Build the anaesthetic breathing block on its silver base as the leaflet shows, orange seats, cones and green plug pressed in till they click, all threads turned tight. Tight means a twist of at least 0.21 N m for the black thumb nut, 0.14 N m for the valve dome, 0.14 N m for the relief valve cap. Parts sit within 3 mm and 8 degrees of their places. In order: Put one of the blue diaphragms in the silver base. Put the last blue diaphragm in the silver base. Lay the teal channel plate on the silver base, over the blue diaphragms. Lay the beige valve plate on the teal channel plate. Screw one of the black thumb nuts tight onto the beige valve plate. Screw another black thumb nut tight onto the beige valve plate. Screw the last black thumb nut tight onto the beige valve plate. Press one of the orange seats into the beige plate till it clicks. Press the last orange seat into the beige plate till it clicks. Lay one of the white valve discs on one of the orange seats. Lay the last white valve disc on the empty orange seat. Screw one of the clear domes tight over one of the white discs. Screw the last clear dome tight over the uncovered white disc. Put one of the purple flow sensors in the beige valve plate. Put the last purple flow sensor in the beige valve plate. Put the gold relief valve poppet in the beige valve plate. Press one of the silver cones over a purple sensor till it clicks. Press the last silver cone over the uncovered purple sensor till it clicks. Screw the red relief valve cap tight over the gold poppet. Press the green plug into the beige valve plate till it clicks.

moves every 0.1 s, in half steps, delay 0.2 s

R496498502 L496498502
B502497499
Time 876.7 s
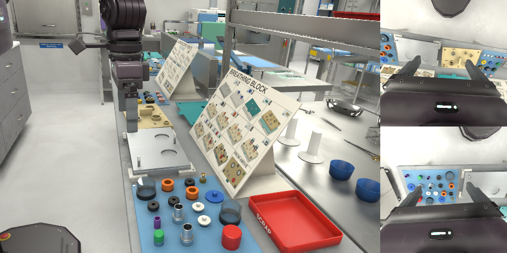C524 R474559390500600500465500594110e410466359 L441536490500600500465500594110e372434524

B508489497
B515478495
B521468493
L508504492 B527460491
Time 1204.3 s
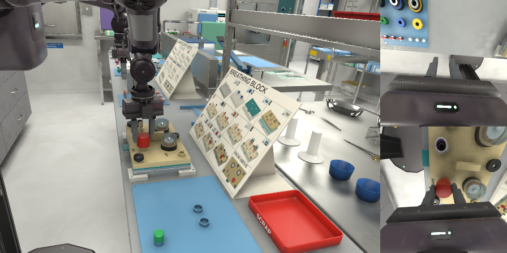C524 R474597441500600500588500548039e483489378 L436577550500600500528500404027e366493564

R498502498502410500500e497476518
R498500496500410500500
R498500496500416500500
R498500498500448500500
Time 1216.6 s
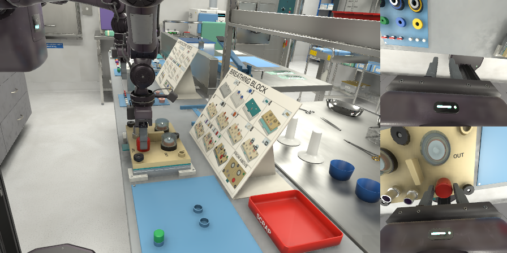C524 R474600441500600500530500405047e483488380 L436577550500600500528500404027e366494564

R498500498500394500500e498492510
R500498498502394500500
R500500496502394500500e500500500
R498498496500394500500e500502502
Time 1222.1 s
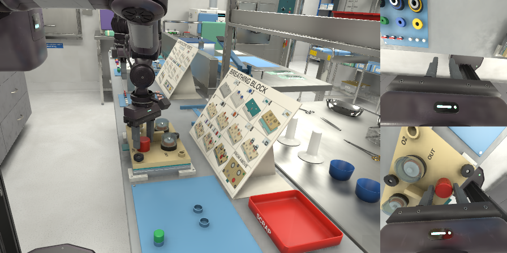C524 R474600441500600500453500412047e483494377 L436577550500600500528500404027e366494564

R498498498500394500500
R500498498500394500500
R498500498500392500500e497470520
R498500498502392500500
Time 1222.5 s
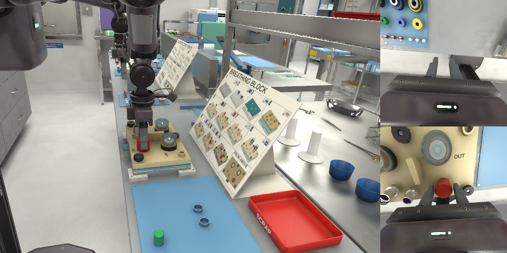C524 R474600441500600499533499406047e483488381 L436577550500600500528500404027e366493564

R500498498500392500500e497482514
R500498496500392500500e498494506
R498498496500394502500e500502500
R498498498500394500500
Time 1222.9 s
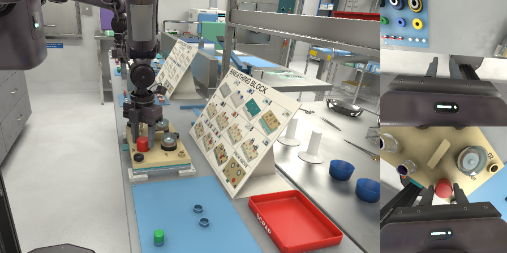C524 R474600441500600500592499462047e482482385 L436577550500600500528500404027e366493564

R500500498500392500500e500502504
R500498498500392500500e502506498
R498500498500400500460e502508498
R498500498500438500460
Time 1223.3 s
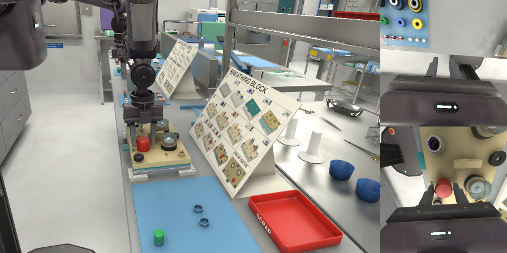C524 R474600441500600500591500542047e482482385 L436577550500600500528500404027e366493564

R498500496500480500460
R500498498502498500460
R498498496500500500490
R498498496500500500490
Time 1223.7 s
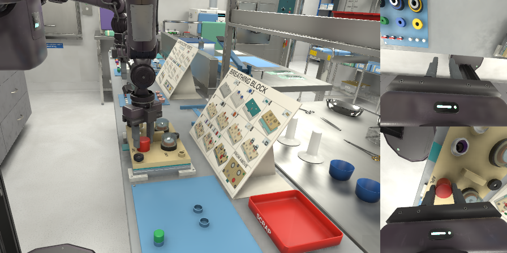C524 R474600441500600500569500573039e482482385 L436577550500600500528500404027e366493564

R498498496502500500490
hold
hold
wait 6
R498498496500546500500
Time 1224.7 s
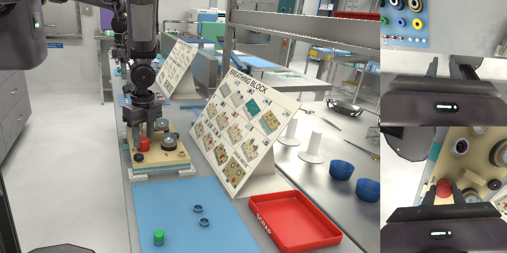C524 R474600441500600500569500573038e482482384 L436577550500600500528500404027e366493564

R498498496500592500500
R498498496500606500500
R498498496500606500500
R498498496500608500500
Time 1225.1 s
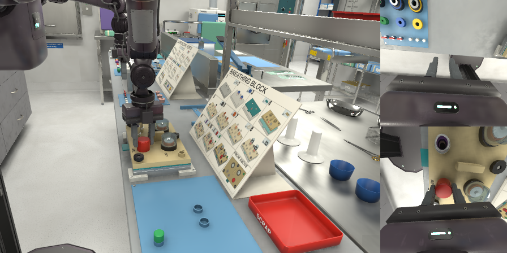C524 R474600441500600500593500536038e482485382 L436577550500600500528500404027e366493564

R498498496500608500500
R498498496500606500500e502524490 Le506496500
R498498496500606500500
R498498496500608500500
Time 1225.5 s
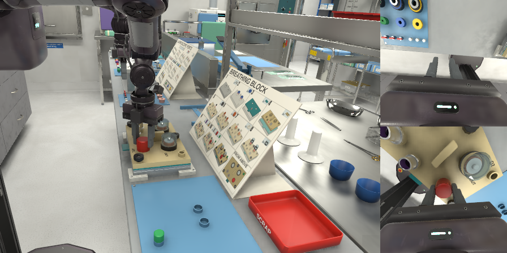C524 R474600441500600500590500456038e483492378 L436577550500600500528500404027e366493564

R498498496500608500500
R498498496500606500500
R498498496500606500500e498524496
R498498498500606500500
